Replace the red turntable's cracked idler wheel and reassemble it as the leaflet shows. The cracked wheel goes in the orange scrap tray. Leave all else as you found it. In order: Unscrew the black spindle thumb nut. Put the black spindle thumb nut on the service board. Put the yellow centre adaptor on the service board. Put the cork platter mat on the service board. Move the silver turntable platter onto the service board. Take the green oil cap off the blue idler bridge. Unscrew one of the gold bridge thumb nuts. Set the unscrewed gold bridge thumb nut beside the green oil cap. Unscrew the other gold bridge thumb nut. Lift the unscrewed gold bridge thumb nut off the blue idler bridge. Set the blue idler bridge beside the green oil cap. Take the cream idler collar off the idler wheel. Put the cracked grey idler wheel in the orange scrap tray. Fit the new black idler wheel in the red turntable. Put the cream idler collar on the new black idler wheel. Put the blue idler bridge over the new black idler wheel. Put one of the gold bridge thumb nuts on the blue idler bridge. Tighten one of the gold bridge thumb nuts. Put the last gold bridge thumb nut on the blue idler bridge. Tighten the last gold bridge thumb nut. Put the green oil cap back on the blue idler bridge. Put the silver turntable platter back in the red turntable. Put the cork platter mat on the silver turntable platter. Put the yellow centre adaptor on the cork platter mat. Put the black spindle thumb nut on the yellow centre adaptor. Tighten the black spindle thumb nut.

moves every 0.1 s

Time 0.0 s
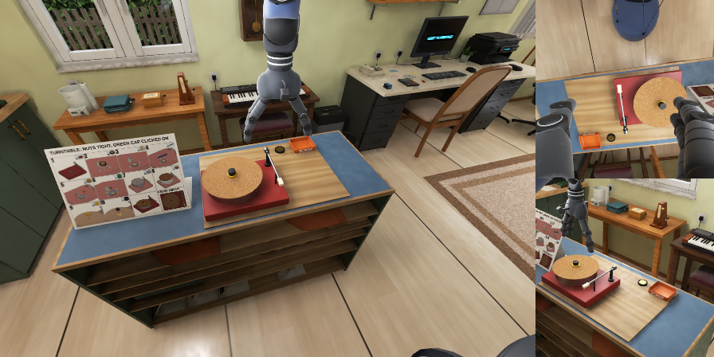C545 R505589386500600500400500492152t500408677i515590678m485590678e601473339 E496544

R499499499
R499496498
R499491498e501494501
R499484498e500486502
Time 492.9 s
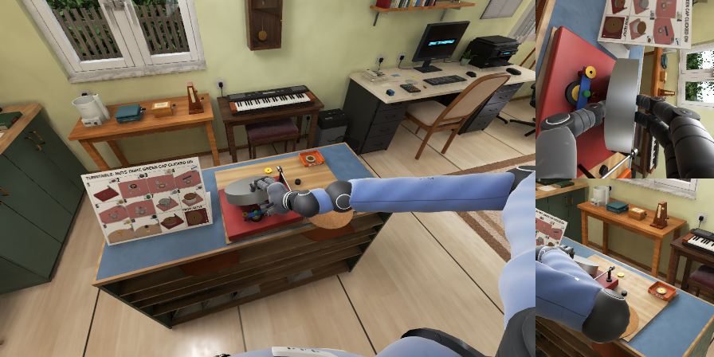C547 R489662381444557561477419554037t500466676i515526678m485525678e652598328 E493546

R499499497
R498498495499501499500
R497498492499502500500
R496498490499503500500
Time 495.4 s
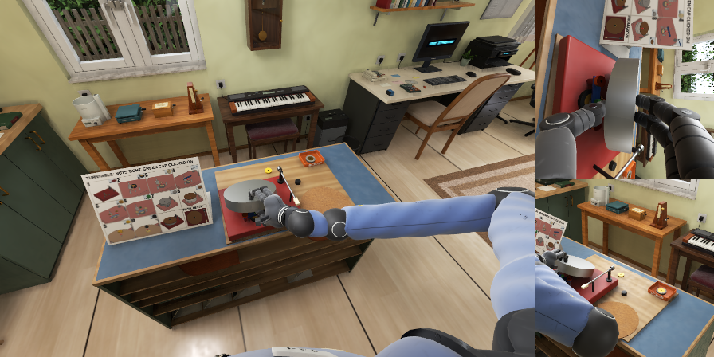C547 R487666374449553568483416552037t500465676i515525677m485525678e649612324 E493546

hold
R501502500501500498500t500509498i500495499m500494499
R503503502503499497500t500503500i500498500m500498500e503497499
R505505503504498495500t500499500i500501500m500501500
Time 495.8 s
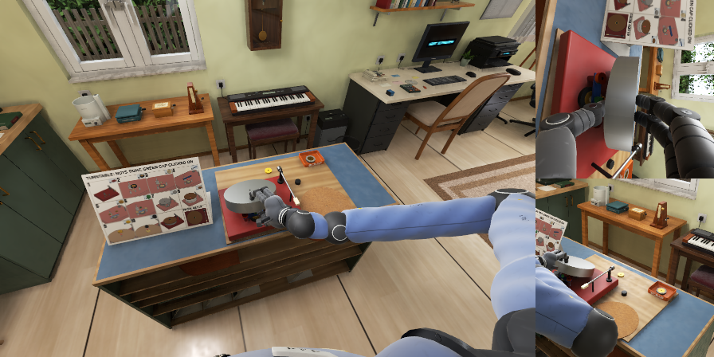C547 R489667375449552569480415549038t500465677i515526678m485526678e649612323 E493546

R507505504504498494500t500498500i500502500m500502500
R507506503504497493500t500497500i500503500m500503500
R507506502505497494500t500496500i500504500m500504500
R505507500t500494500i500510500m500510500
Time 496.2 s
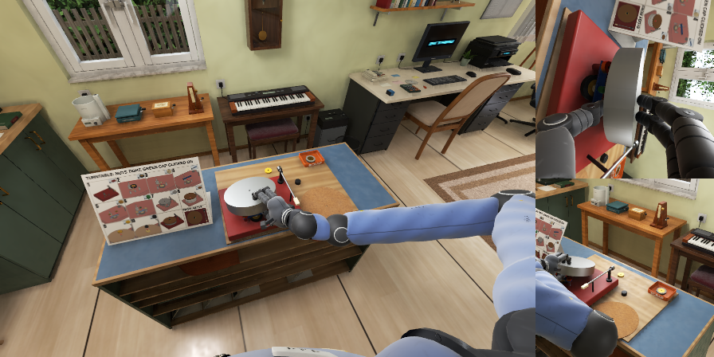C547 R492670376451552570471414543047t500461677i515530678m485530678e650612322 E493546

R503509497501499499500t500496500
R502509497500498499500t500500499m500506500
R501510498t500503500
R501509499500498500500
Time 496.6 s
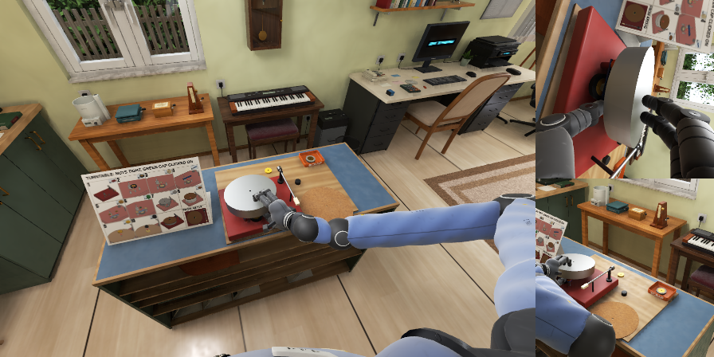C547 R493674376450552569469414542055t500460676i515538678m485538678e651613320 E493546

R500509498
R500508498
R500508498
R500508498
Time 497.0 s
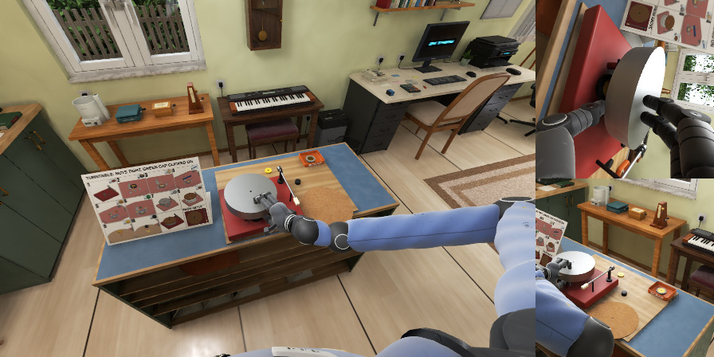C547 R494678376449552569469414542056t500460677i515539678m485538678e651615318 E493546

R500507497
R500506497i500498501e502499498
R501505497i500499500m500498499e502498499
R501503496t500506499i500497500m500495499e503498498
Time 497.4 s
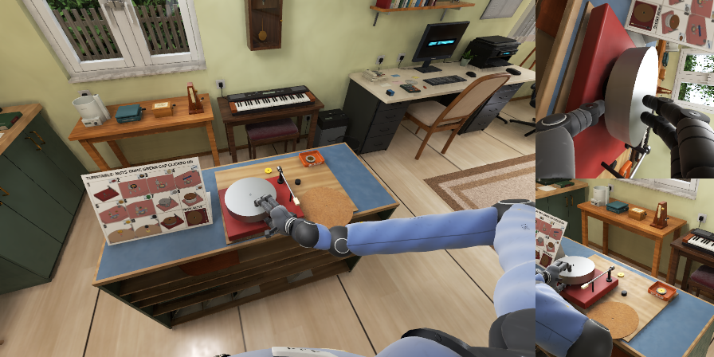C547 R494681375449552569469414542056t500460677i515538678m485538678e651616317 E493546

R501500496t500511498i500495499m500493499
R501499495t500501500i500499500m500501500
R501498495t500499500i500501500
R502498495
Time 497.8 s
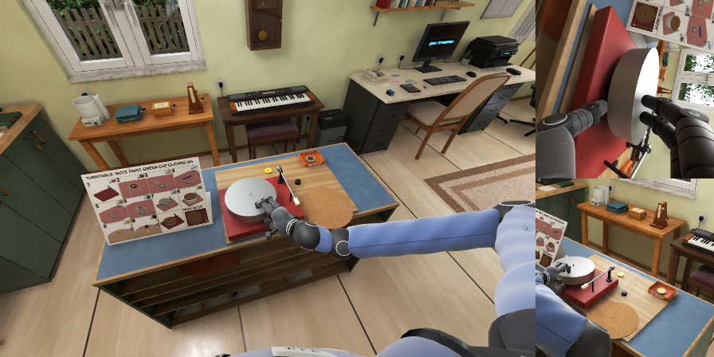C547 R495681373449552569469414542054t500460677i515537678m485537678e652616316 E493546

R502498496
R501499496
R501498495
R504496493
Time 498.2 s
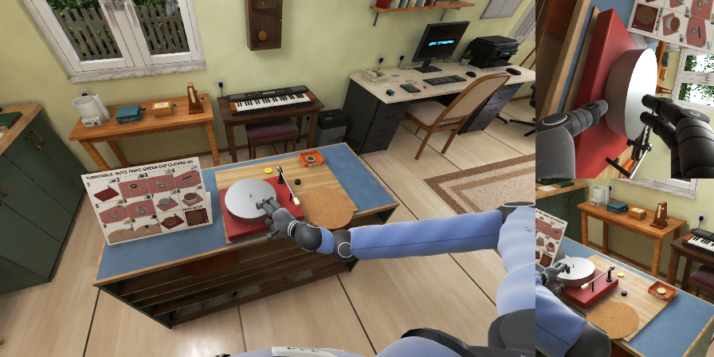C547 R496681372449552569469414542054t500461677i515537678m485537678e653616315 E493546

R507494490
R507493489
R505493490
R503495494
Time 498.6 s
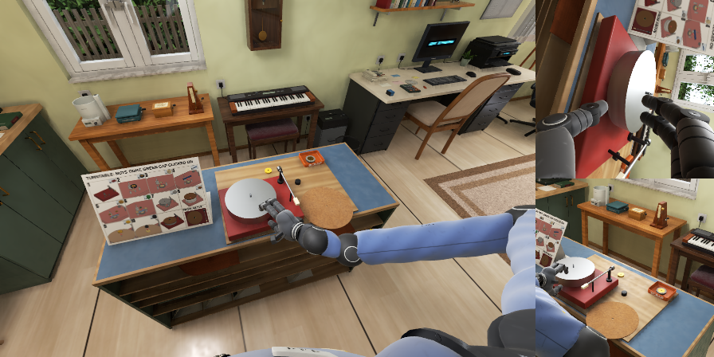C547 R499679368449552569469414542054t500461677i515537678m485537678e656615312 E493546

R500498497
hold
hold
R512499494502501501500t500504500i500496500m500497500
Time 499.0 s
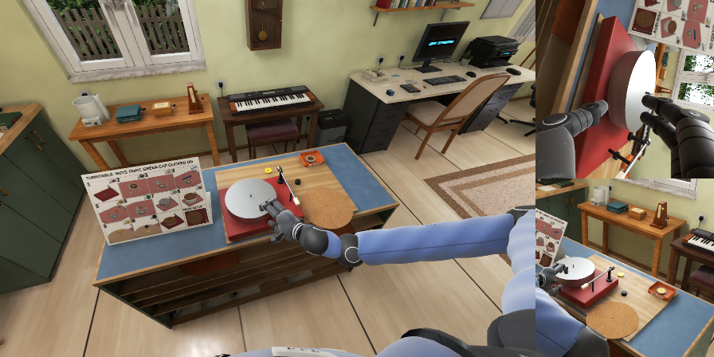C547 R499678368449551569469414541054t500461677i515537678m485537678e656615312 E493546

R527500489505502503500t500512500i500488500m500489500e522496472
R540501484507502505500t500512500m500489500e529492462
R547502482508503505500t500511500i500490500m500489500e532489457
R549502483508503505500t500503499i500498500m500498500e530486457
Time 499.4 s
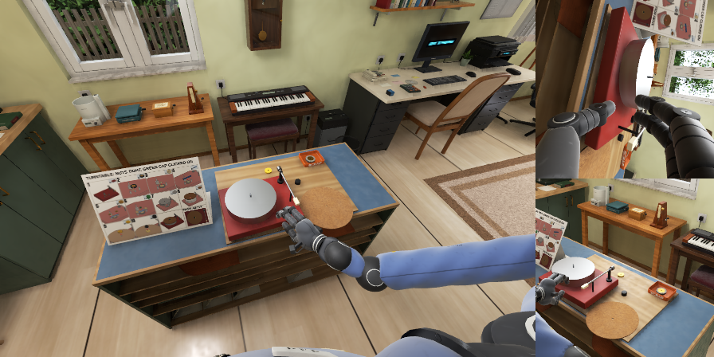C547 R517679362449542575476409535028t500474677i515525678m485525678e666613298 E493546

R549502483509503505500t500503500i500498500m500498500e528484459
R548502483509503506500t500503500m500499500e525483461
R549503483509504506500t500507498i500495499m500495499e523482465
R550505486509504506500t500501500i500499500m500499500e518483470
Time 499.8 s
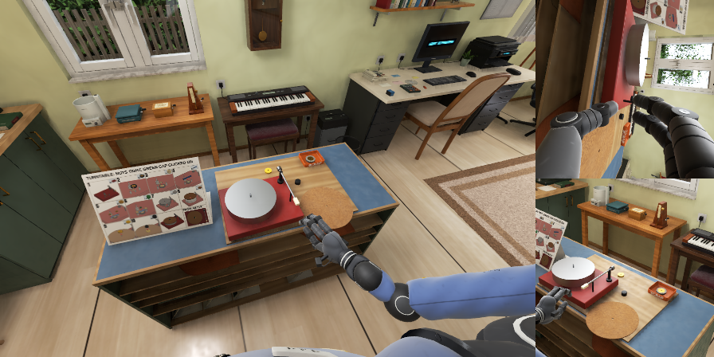C547 R537680356449529581485404525021t500479676i515522677m485523677e676606283 E493546

R550509490509504505500t500504499i500496499m500497499e514486475
R549515496509504505500t500497501i500500501m500500501e509492482
R547519502509505505500
R544523508508505504500
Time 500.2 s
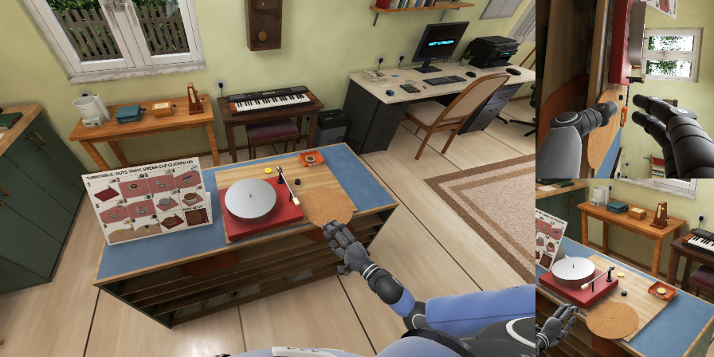C547 R558687355452515587493401513023t500477676i515522678m485523678e680602275 E493546

R542526511507505503500
R541528514508506503500
R540528514508506503500e491521502
R534524511506505503500
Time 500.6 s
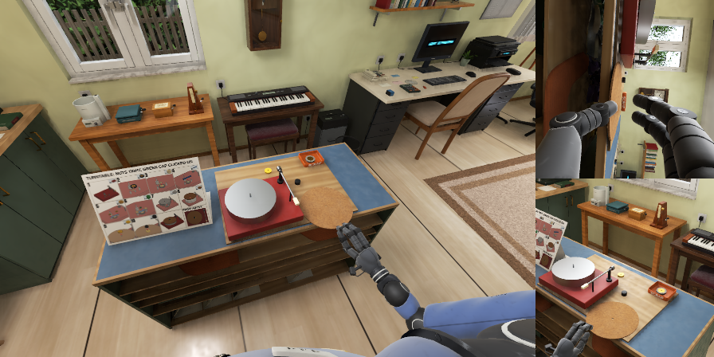C547 R575698361457504590498400503023t500476676i515522678m485523678e678608274 E493546

R527519510505504503500
R515510505e496512495
hold
hold
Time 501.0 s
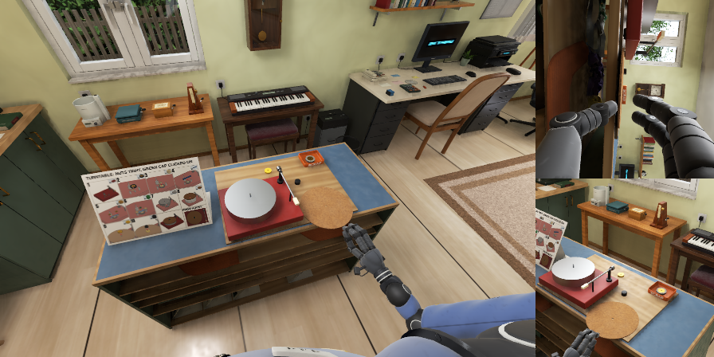C547 R581702363459500591500400500023t500476676i515522678m485523678e676613273 E493546

hold
R497503504
R495507509
R493506513
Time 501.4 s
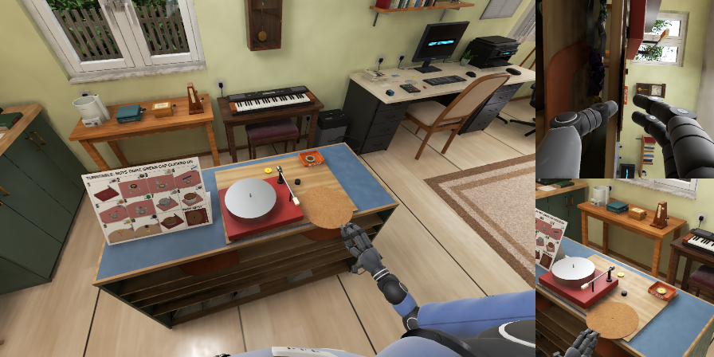C547 R580704366460500592500400500023t500476676i515522678m485523678e675615274 E493546

R493504514
R493501514
R493499513
R494498511
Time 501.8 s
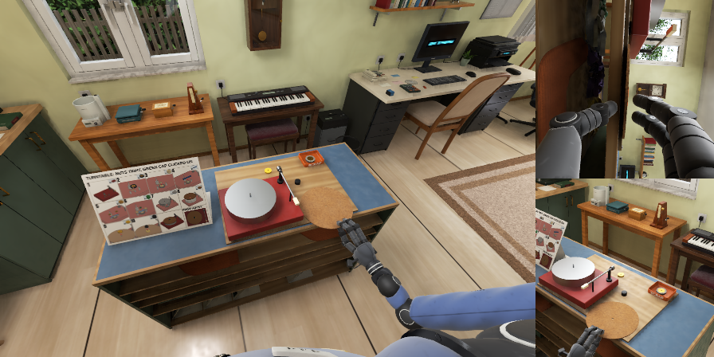C547 R577705372460500592500400500023t500476676i515522678m485523678e673617276 E493546

R495499508
hold
R498498500
R499498499
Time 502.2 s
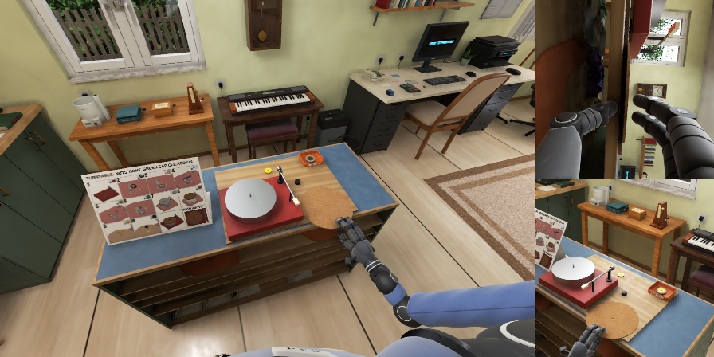C547 R577705373460500592500400500023t500476676i515522678m485523678e672618277 E493546

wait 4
R499498499
hold
hold
hold
Rt500504500i500494500m500495500
hold
Rt500504501i500494500m500494500
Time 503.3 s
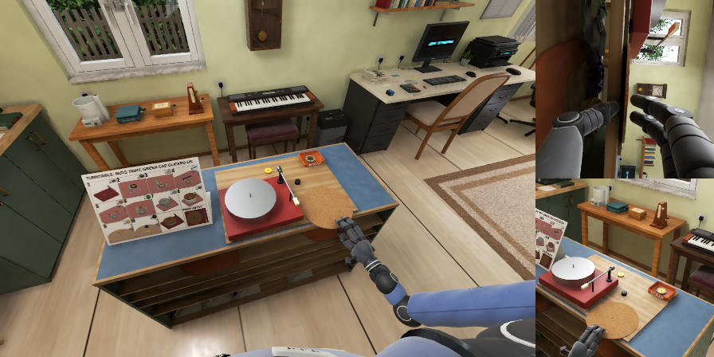C547 R577705374460500592500400500016t500480676i515517678m485519678e672618277 E493546

Rt500504501i500494500m500494500
Rt500505500i500494500m500494500
Rt500506500i500494500m500494500
Rt500506500i500494500m500494500
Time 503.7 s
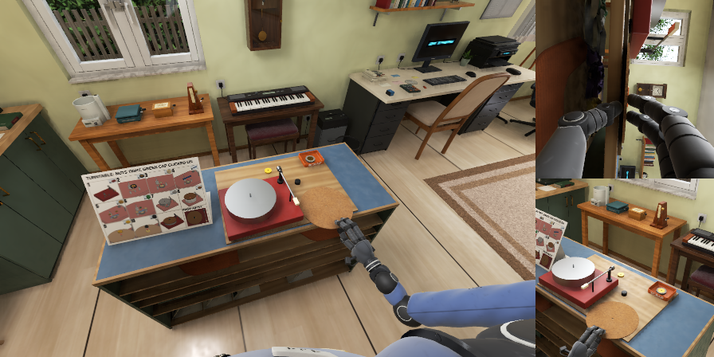C547 R577705374460500592500400500004t500486677i515512679m485512679e672618277 E493546

Rt500506500i500499500m500494500
Rt500502499i500497499m500498499
Rt500511494i500490495m500491495
Rt500521489i500481491m500483491
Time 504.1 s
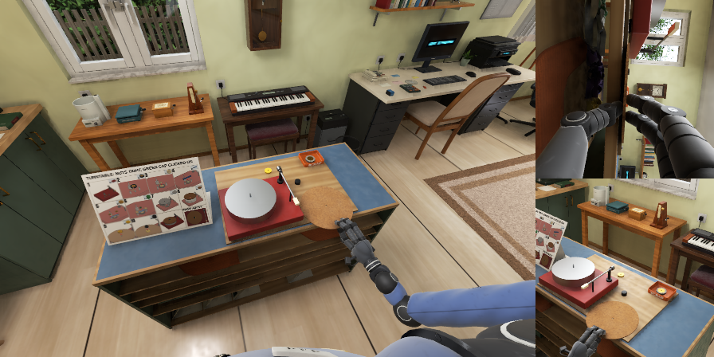C547 R577705374460500592500400500000t500488677i515510679m485511678e672618277 E493546

Rt500527484i500476488m500478489
Rt500526485i500477489
R500495499
R500488499
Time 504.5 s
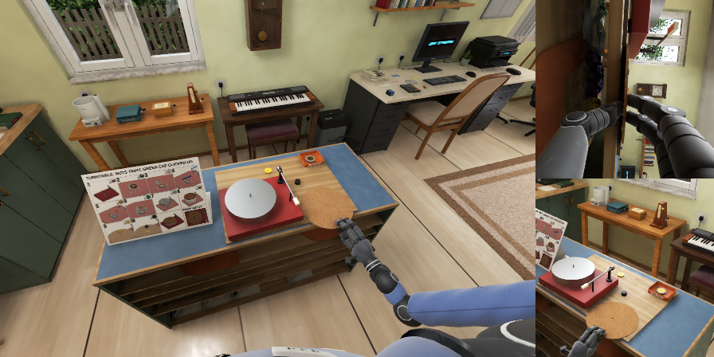C547 R577704374460500592500400500000t500489676i515509678m485510678e673617277 E493546

R500478499501500500500
R500468499502499501500e509481500
R502458500504498502500e512475499
R503451502506497502500e513473497
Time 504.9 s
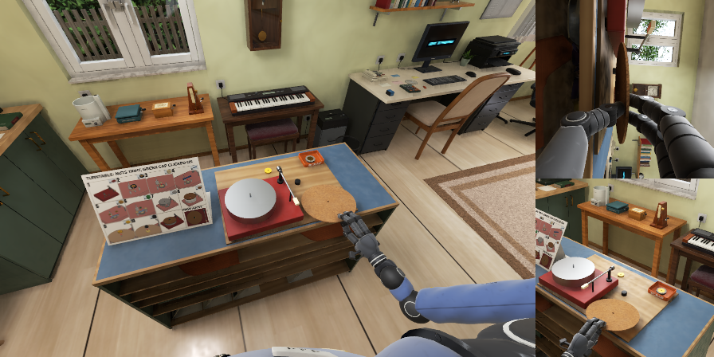C547 R577690374459496591502400497000t500490675i515510678m485510678e676610276 E493546

R502448501507496503500e513473494
R501447501508495504500e512474495
R489453500507496503500
R470464499505497502500
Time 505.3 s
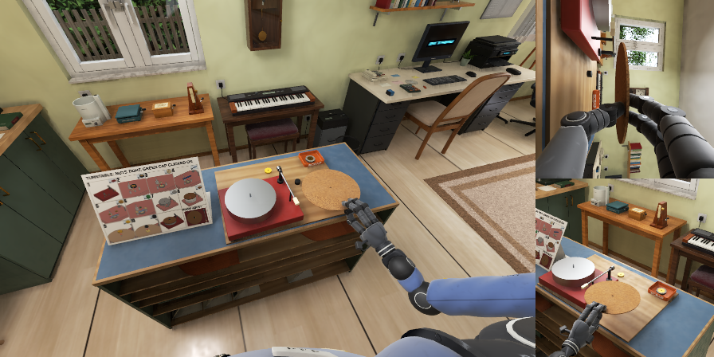C547 R575670375454487588506401488000t500490675i515510678m485510678e681599275 E493546

R453477498503498502500
R443490496502499501500
R439498495e479535519
R438499495e476536521
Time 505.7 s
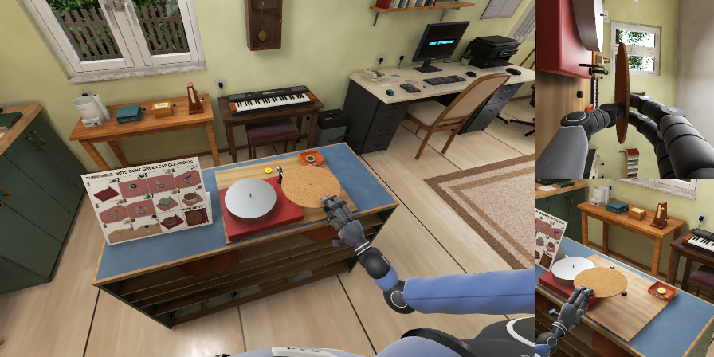C547 R551666374453485587507401487000t500490675i515510678m485510678e675610280 E493546

R438499495e473537521
R439499494e472538518
R439498495e469538518
R438499495e465539518
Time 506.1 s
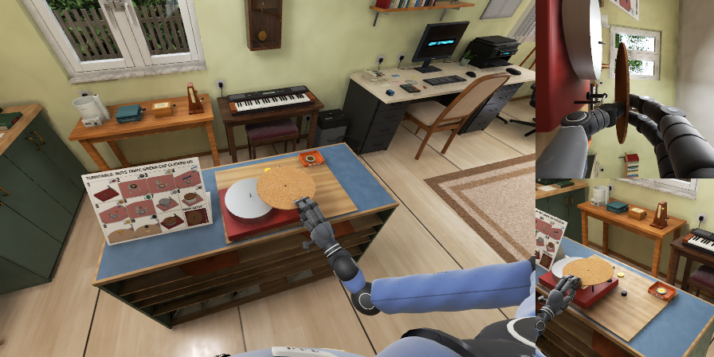C547 R526666372454485587507401486000t500490675i515510678m485510678e662627289 E493546

R438499495e463538518
R439500495t500524487i500476488m500478489e461538516
R444503495e461535513
R455509495e467528509
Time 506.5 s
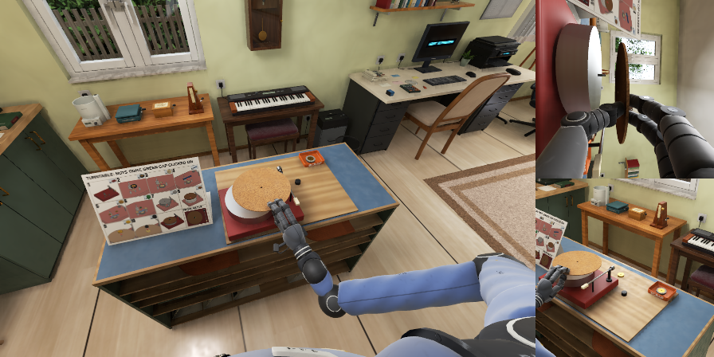C547 R502668371454484587507401486000t500490675i515509678m485510678e645644296 E493546

R466512496e474521506
R476513497
R485510498
hold
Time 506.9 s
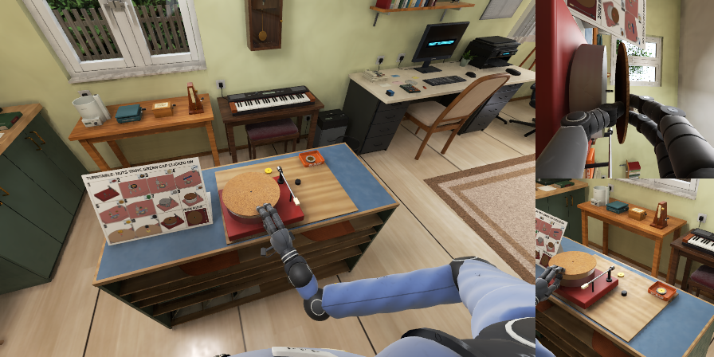C547 R494673370454484587508401486000t500490675i515509678m485510678e636652297 E493546

hold
R500498499500499500500
hold
hold
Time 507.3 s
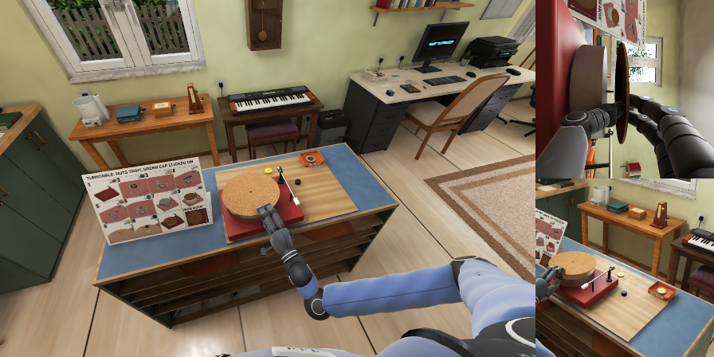C547 R494673370453485587508401487000t500490675i515509678m485510678e636652297 E493546

R498501500
R498503501
R498504501
R498505500
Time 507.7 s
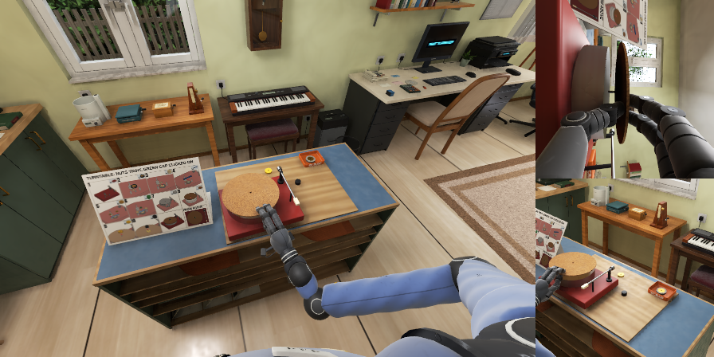C547 R493674371453485587508401487000t500490675i515510678m485510678e635652297 E493546

R498505500499500499500
R498504501497500498500
R498503502493500496500
R497500502491500495500
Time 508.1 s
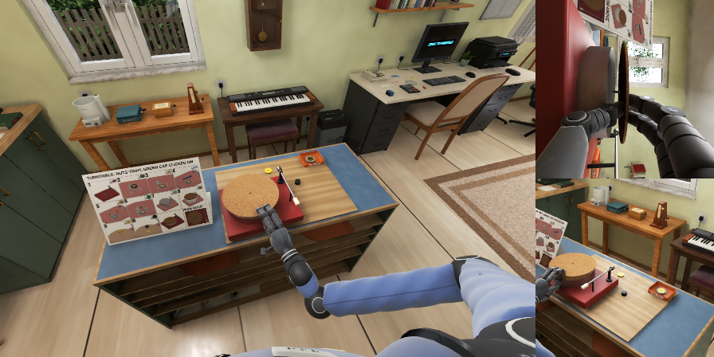C546 R493676371452493588504400494000t500490675i515510678m485510678e636652298 E493546

R498501501494500496500
R498501500498500498500
hold
hold
R499499499
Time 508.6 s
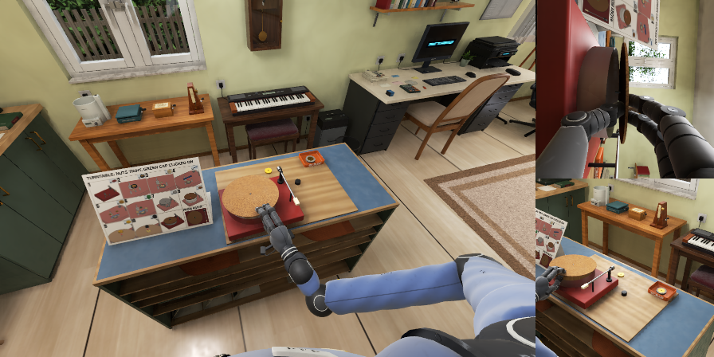C547 R493676371452497588501400498000t500490675i515510678m485510678e638650298 E493546

hold
hold
hold
R499499499
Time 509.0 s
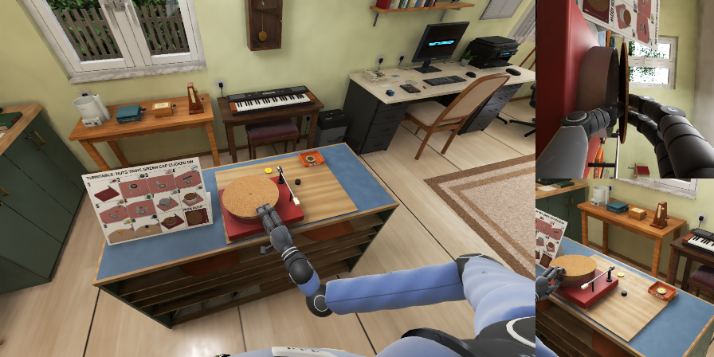C547 R493675371452497588501400498000t500490675i515510678m485510678e638650298 E493546

hold
hold
hold
R499499499
Rt500523488i500475487m500477488
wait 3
Rt500513494i500486494m500487494
R498501499t500501500i500499500m500499500
Rt500499500i500501500m500501500
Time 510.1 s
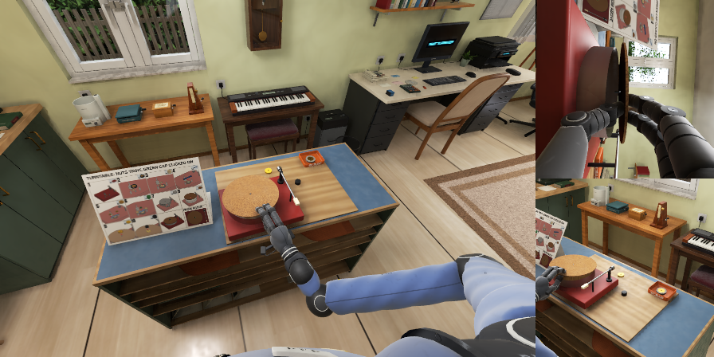C547 R493675371452497588501400497000t500490676i515510679m485511678e638650298 E493546

R498501500t500497500i500502500m500502500
Rt500495500i500502499m500502499
Rt500492501i500506499m500504499
Rt500489502m500504499
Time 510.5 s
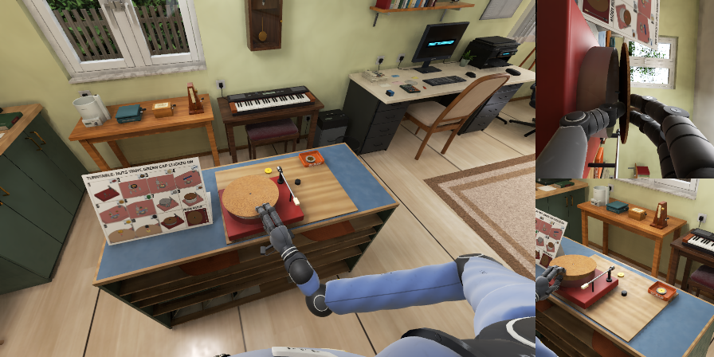C547 R493675371452497588501400498001t500490674i515514679m485515678e638650298 E493546

Rt500487503m500504500
Rt500485504i500501500m500501501
Rt500484504
Rt500483504i500499500m500499500
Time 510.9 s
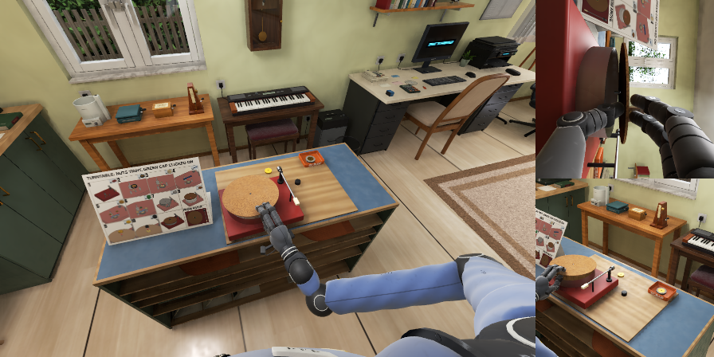C546 R493675371452497588501400498008t500488674i515518678m485518679e638650298 E493546

R499501500t500482505
R499500500t500481505
R498499500t500481505
R498499500t500481505
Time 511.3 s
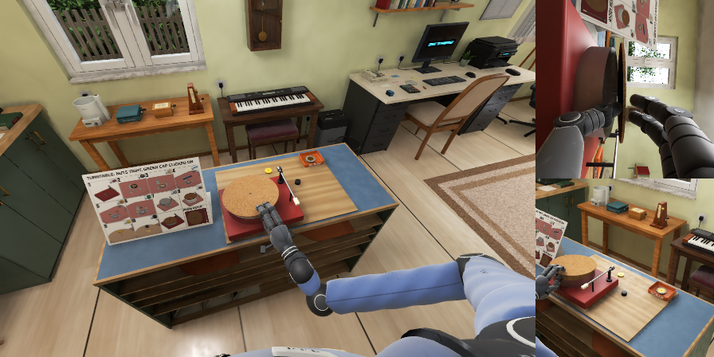C546 R493674371452498588501400498012t500483675i515517678m485517678e638650299 E493546

Rt500482505
R499501500
R500501498t500484504
R501502495502500501500
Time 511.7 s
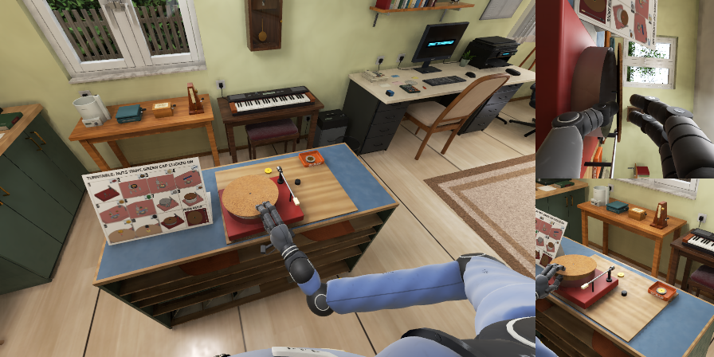C546 R493673371452498588501400498016t500479677i515517678m485517678e638649298 E493546

R503503493t500487503
R504504491502500501500
R504504491t500490503
R503506492t500492502
